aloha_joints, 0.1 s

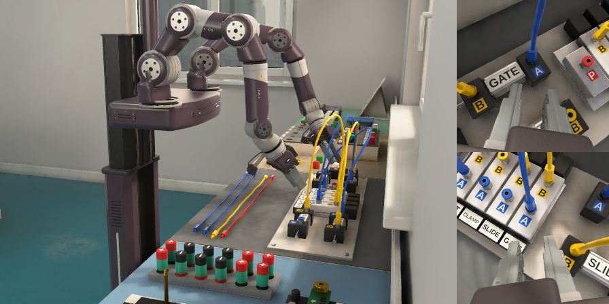R joints 0 34 53 89 -43 -34 3, 471 -106 117, 47 38 -80, 65 -76 2, 24. L joints 19 44 47 70 -81 -33 26, 545 228 117, 51 -39 -76, -65 -76 -5, 24. Torso joints 832. Base. Camera 715 -1543 559, -30 92 -23, 95 31 0
[0.328, 0.767, 0.824, 1.214, -1.407, -0.572, 0.453, 0.26, 0.006, 0.591, 0.917, 1.557, -0.751, -0.590, 0.050, 0.26, 0.832, 0.000, 0.000, 0.000]

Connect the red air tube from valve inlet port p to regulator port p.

[0.312, 0.691, 0.794, 1.316, -1.519, -0.455, 0.475, 0.26, -0.005, 0.553, 0.829, 1.636, -0.875, -0.404, 0.109, 0.26, 0.832, 0.000, 0.000, 0.000]
